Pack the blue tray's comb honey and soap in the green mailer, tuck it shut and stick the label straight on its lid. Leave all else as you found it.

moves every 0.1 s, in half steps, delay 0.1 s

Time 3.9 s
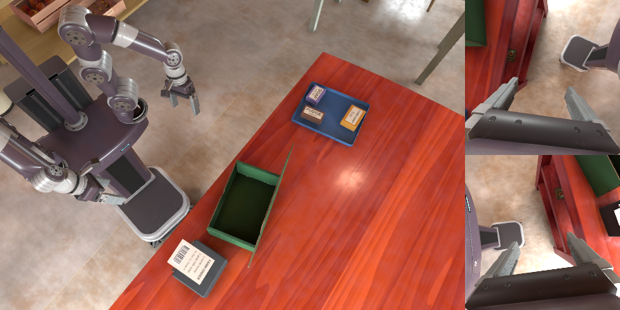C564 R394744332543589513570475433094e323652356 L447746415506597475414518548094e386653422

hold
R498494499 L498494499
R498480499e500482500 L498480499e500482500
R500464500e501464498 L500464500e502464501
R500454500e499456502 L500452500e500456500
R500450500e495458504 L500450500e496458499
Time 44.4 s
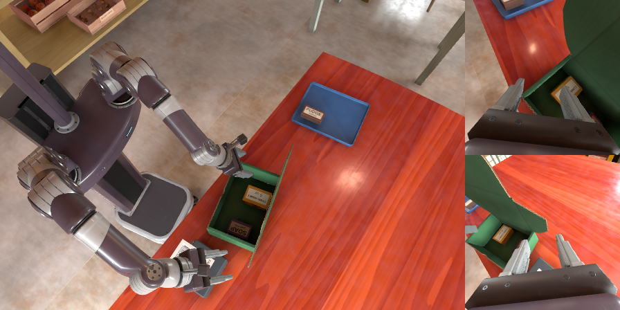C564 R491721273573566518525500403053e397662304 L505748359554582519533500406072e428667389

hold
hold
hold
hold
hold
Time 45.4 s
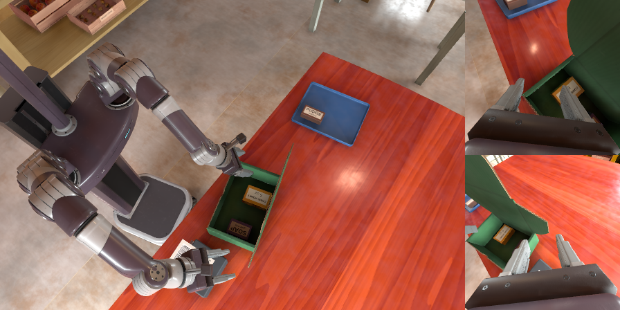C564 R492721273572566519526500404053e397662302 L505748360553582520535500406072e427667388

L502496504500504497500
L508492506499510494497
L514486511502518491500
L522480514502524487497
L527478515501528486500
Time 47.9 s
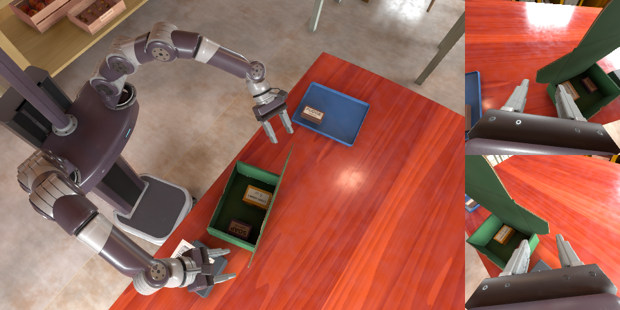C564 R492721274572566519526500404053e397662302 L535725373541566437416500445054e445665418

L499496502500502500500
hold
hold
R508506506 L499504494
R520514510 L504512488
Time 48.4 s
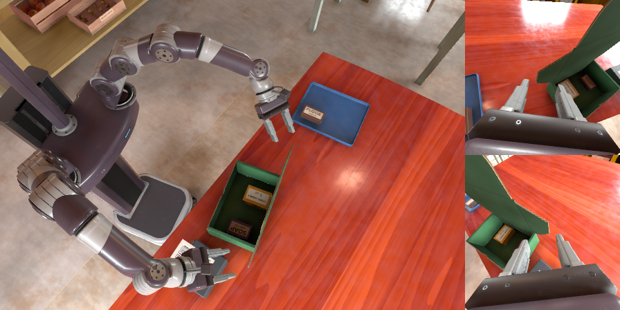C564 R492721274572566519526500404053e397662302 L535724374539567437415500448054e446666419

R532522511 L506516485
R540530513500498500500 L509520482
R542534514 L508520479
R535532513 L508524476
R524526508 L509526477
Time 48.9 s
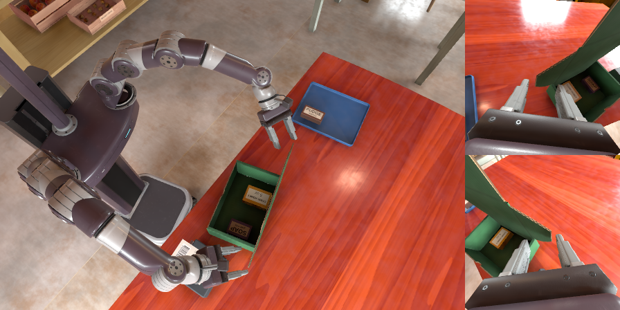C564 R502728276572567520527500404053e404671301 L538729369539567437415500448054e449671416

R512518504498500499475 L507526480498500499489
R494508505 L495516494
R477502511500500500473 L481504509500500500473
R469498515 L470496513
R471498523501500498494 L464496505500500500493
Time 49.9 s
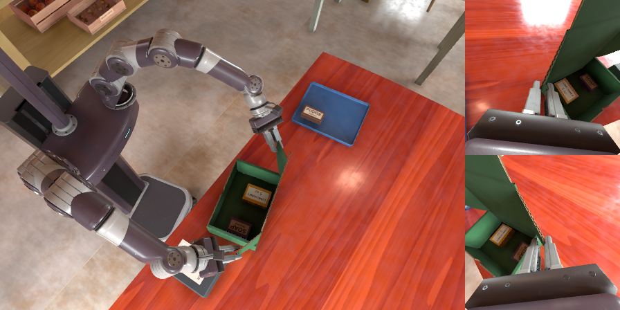C564 R497733283572566520527499404013e402666305 L530735367540566436415501448013e445667415

R488500523 L473500493
R491498516 L484500495
hold
L496498499
R499498502500500500487 L496498499500500500486
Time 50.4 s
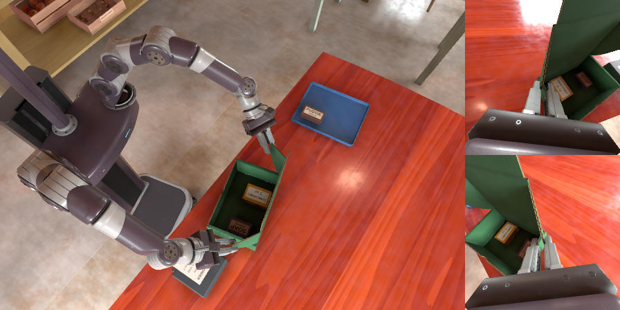C564 R495733287572566520527499404013e400663307 L525735365539566436415500448013e442664415

hold
hold
hold
hold
L497498500
hold
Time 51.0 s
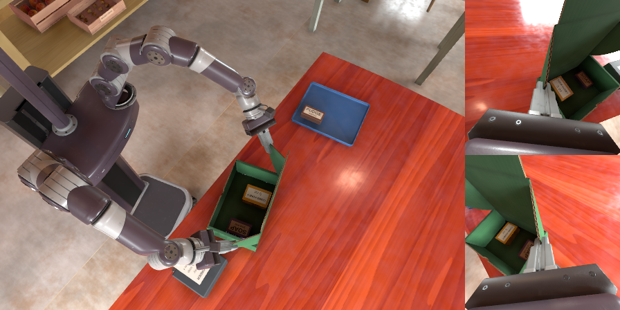C564 R495733287572566520527500404002e400663307 L525735365539566436415500448002e442664415

hold
R496498505499504502500 L496498499500496500500
R498498509499510502500 L492498497500490500500
R497498515498518499500 L488498493501482498500
R493498520497524500500 L484498488501476498500
R493496522499528502500 L482498487500472500500
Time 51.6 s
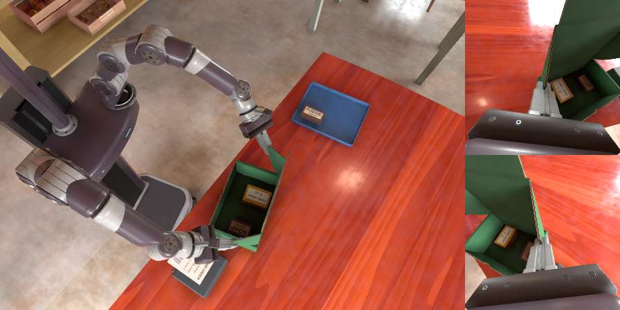C564 R495733289574566512516500401002e399661310 L524735364546566441421500439002e439662413

R494498525499530502500 L481498486502470501500
R497500525497532500500 L481498486502468501500
R499498524497532500500 L482500484500468500500
R499498524497530500500 L485500484500468500500
R499498524498530499500 L485500484500470500500
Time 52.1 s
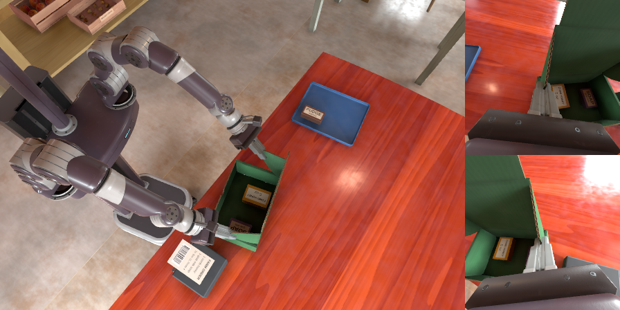C564 R495733295574566488484500401002e398656321 L520735360562566459445500417002e431658407

R499500524498532499500 L486502482501470498500
R502502524497530498500 L485504484500470497500
R496506522494524491500 L481508489496474492500
R489512519493516485500 L479514495493482485500
R481518516489508477500 L476520505491490478500
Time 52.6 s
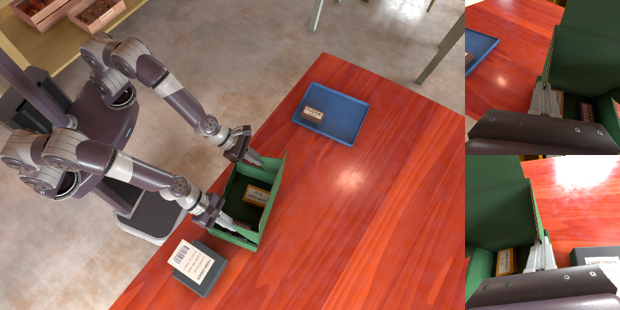C564 R495734301571562466457500410002e397660330 L517736355575561477470500404002e425660400

R476524512487502473500 L476526509490498473500
R474528508487498470500e472546507 L476528512491500471500e467570518
R478530506487496470500e500508500 L480530513493502470500e478556513
R484530505486496472500 L486532512494504471500
R488528503486496475500e504520501 L489528512495504474500e499540502
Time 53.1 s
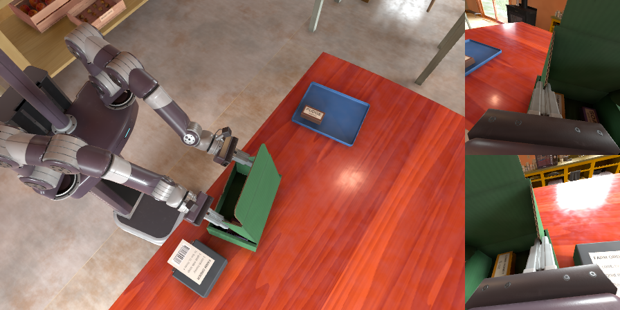C564 R490741303584536461457503410002e390673334 L511742357589536472471498404002e414679405

R488518503490496483500e511510498 L490520510496502482500e508518496
R490512503493498490500 L491514506497502490500e509510494
hold
R496500502 L496504502500500500500
L496502502
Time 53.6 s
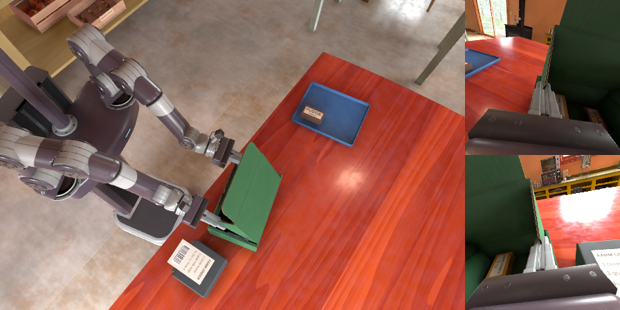C564 R488745303589523461459503409002e392679333 L510745358592523469468498405002e414685405

hold
R499498502499500502522
hold
hold
hold
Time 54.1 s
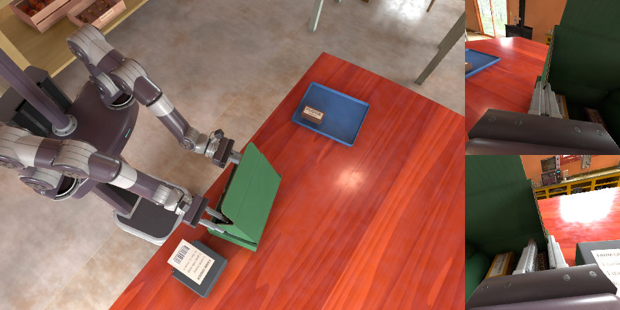C564 R488745304589523460459502409024e392679333 L510746358592522469468499405002e414685405

R496498502
R485496507497498500500
R470492513493498502500
R449484522489498504500 L498502503502500501500
R434480526485498507500
R441478506480500513500
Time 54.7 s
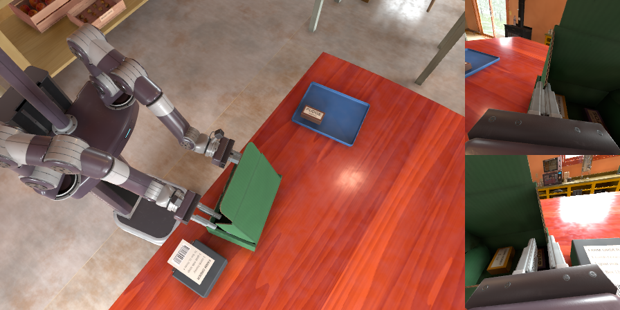C564 R480743307589523460460495408024e388676335 L510746358592522468468498405002e414685405

R455478480477506518500 L499500504503500502500
R471476459474510518500e490486500 L500502503502502501500e508490499
R480476446473512520503 L500502503502502501500
R489472444475512524500
R497466450477508525508 L500502503502500501500
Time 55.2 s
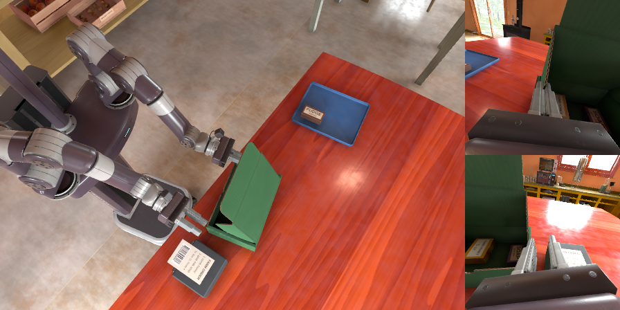C564 R471737298581527449458468415027e381668335 L510745358592523467466499406002e415684405

R513458462478500526500
R528452476481494529507e502484497 L500502503502500501500e508492496
R536450482486490529500
R539448484487488530507
R538448486486488532500
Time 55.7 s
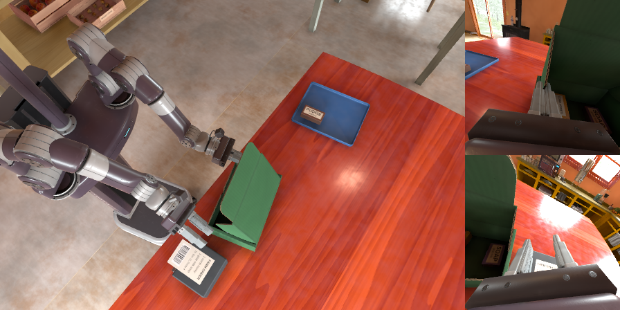C564 R476726290575537446470445422042e380661333 L510746359591522466465500406002e416683405

R540448487486488532507
R540448487487486530500
R540448487487486530508
R538446486486488529500
R538446486486488529507
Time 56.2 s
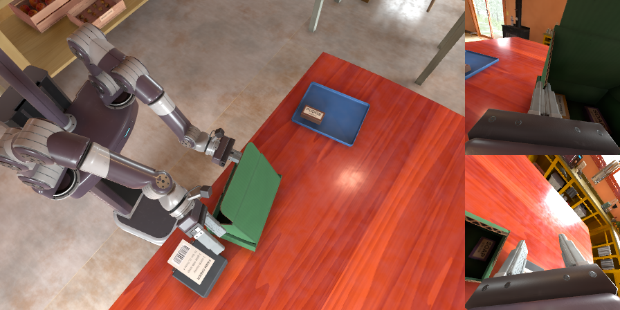C564 R487712286568552449498431427064e389649330 L510746359591522466465500406002e416683405

R538444489486486529500
R538446496486484529503
R535456513487480528500
R529466531488478526500
R523476549488476523500
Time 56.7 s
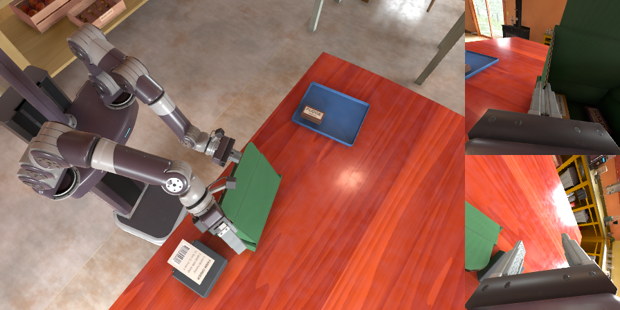C564 R498699285559563450528426439074e397650328 L510746359591522466465500406002e416683405

R518484563487474520500
R514486568486472519500
R514488568487472518500
R516488569489472519500
R518488573490474517500e524528525
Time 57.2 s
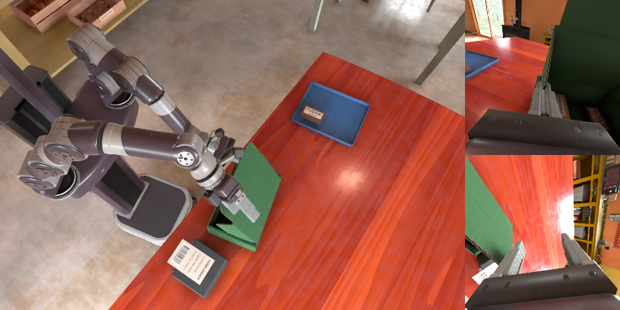C564 R504695303557570457558429461074e402653334 L510746359591522466465500406002e416683405

R522492581492480514500
R527494587496486509500
R529496589500492503500
R521502583503496500500
R496510559
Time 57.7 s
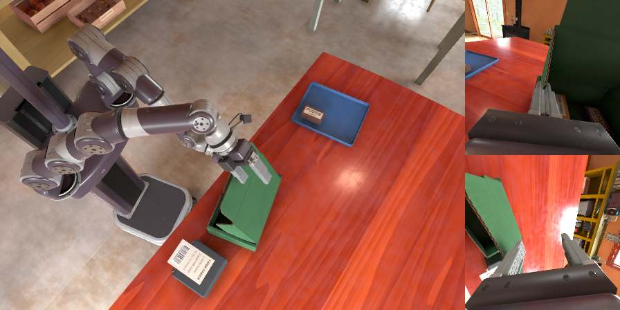C564 R511693326556574462570433474074e411663343 L510746359591522466465500406002e416684405

R469520535501498498500
R453526520
R452534514
R462544511502500504500 L497500500
R471552509504500508500
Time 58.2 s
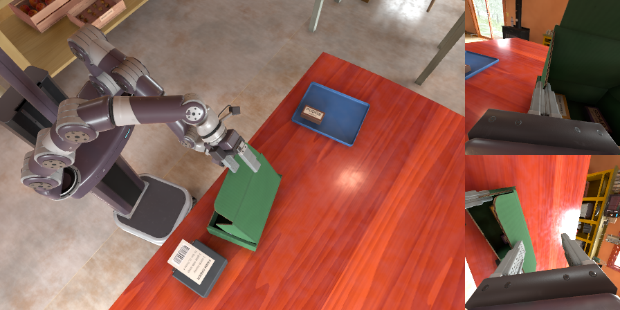C564 R503700335558573463569433474073e403655347 L510746359592521466465500406002e416684405

R482558504504502511500
R493562500505500514500
R504562495505500516500
R510560493506500519500
R517556490507500520500
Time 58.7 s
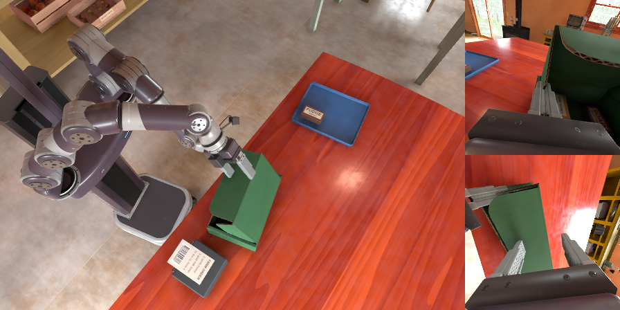C564 R501716336549581467576442471074e405657347 L510746359592522466465500406002e416684405

R524550488507500518492
R527534487503500512500
R526516489501500506500
R515504493
hold
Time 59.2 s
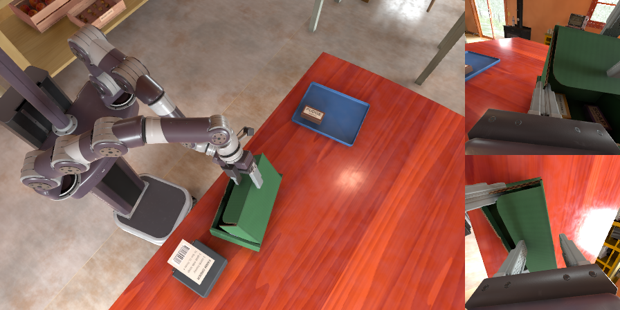C564 R507725333538588470583454469066e416672345 L511746359592522468467501406002e416684405

R501496498
hold
R501498498501500498460
hold
R501496498500500497500
L496500499
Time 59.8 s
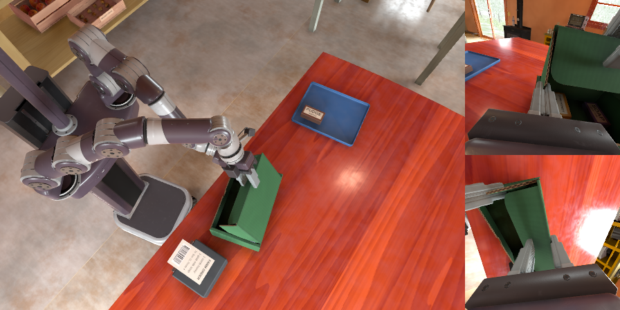C564 R508725333538588471583454469027e417673345 L510746359592522467466500406002e416684405

hold
hold
L496500499500502503520
hold
hold
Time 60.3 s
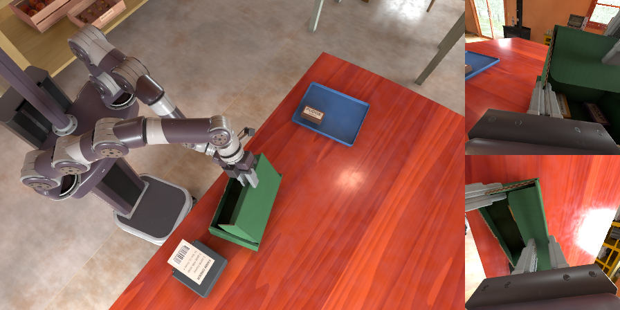C564 R508725333538587470583453469026e417672345 L510746359592522467466500406004e416684405

hold
Re502504501 L493496502503500500500e502490497
Re502504501 L480492507507500498500e498480499
Re501504498 L464490515511502496500e490468503
Re503506500 L449486525516504495500e484458508
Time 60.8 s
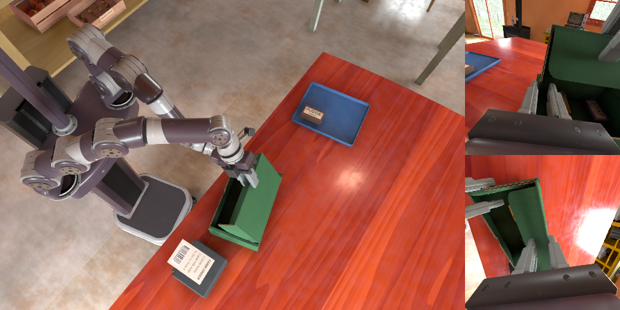C564 R508725333539587470583453469026e417672345 L507745360592523467465504406022e415681405

Re504506498 L465488544520502500500e490454513
L503498570521494508500e503464522
R497502500500500497500 L534506582520490517500e511476528
R492506501496500492500 L547506582516488522500e518478526
R485512504493502485500 L547498564508490526496
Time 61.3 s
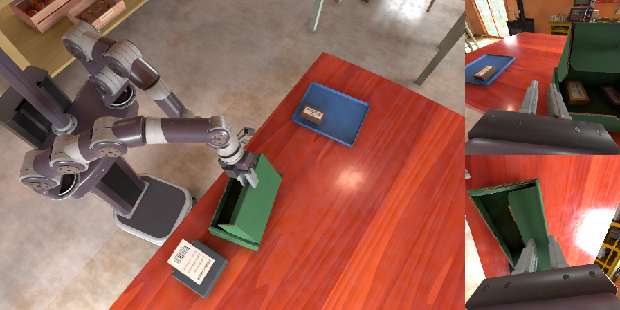C564 R508725333540587470582451469026e417671345 L506745376590535475467518407022e414671410

R476520505489502477500 L540490540500494530500
R471526506489500472500 L534484518493496530497
R470528507489500472500e478476506 L528482503490498527500e508500513
R472528507489500472500e478478513 L523484502491500526495e487540518
R472530507489500472500e488486513 L515486503495506521500e473572523
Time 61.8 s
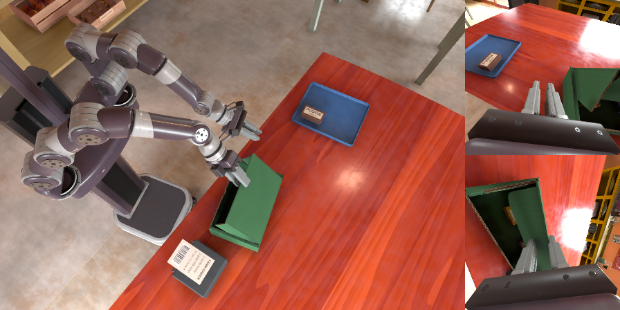C564 R502730335556574463570433473027e407661348 L516743384580556477468507406015e418667415

R474532508489500472500e498496506 L501488498497516515497e484558518
R477536508488500469500e503506510 L494488488497528508500e499528514
R481538509488500466500e506510509 L494488488499534502495e508514513
R485538507488500466500e512518511 L492492491500534500500e510512513
R488538506488500469500e517524510 L490494490498534499500e513510512
